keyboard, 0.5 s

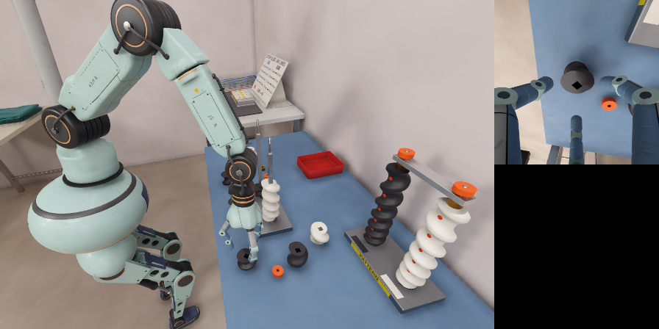R -42 548 397, -3 98 -20, 99 0 -15, 70, tips 0 -43 146, 37 21 147, -37 21 146. Base. Camera 619, -4 56 83, 100 7 0

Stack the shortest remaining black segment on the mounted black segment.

> f8 s3
